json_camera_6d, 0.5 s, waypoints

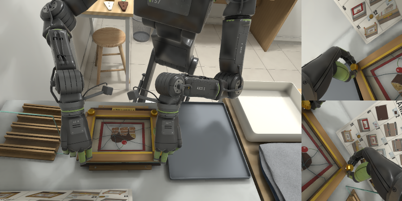R -207 159 621, -23 70 68, 39 71 -59, 18, tips 14 31 124, 24 63 125, 6 64 125, -10 42 56, -22 41 51. L 24 163 644, -9 66 75, -3 -75 66, 17, tips 15 -31 124, 24 -63 126, 7 -63 125, -10 -43 56, -22 -42 51. Base. Camera 1452, 9 -66 -75
{"right": {"position": [-0.207, 0.159, 0.621], "rotation": [0.892, -0.128, 0.432, 0.388, 0.707, -0.591], "gripper": 0.018, "thumb": [0.014, 0.031, 0.124], "index": [0.024, 0.063, 0.125], "middle": [0.006, 0.064, 0.125], "ring": [-0.010, 0.042, 0.056], "little": [-0.022, 0.041, 0.051]}, "left": {"position": [0.024, 0.163, 0.644], "rotation": [-0.995, -0.034, -0.089, -0.033, -0.750, 0.660], "gripper": 0.017, "thumb": [0.015, -0.031, 0.124], "index": [0.024, -0.063, 0.126], "middle": [0.007, -0.063, 0.125], "ring": [-0.010, -0.043, 0.056], "little": [-0.022, -0.042, 0.051]}, "base": [0.000, 0.000, 0.000]}

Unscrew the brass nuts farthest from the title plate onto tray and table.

{"right": {"position": [-0.211, 0.141, 0.627], "rotation": [0.912, -0.085, 0.402, 0.334, 0.723, -0.605], "gripper": 0.003, "thumb": [0.014, 0.037, 0.123], "index": [0.024, 0.062, 0.125], "middle": [0.006, 0.059, 0.124], "ring": [-0.010, 0.044, 0.056], "little": [-0.021, 0.041, 0.052]}, "left": {"position": [0.041, 0.165, 0.637], "rotation": [-0.971, -0.226, 0.074, 0.218, -0.720, 0.659], "gripper": 0.002, "thumb": [0.016, -0.038, 0.123], "index": [0.023, -0.058, 0.124], "middle": [0.007, -0.061, 0.124], "ring": [-0.010, -0.043, 0.056], "little": [-0.022, -0.041, 0.051]}, "base": [0.000, 0.000, 0.000]}
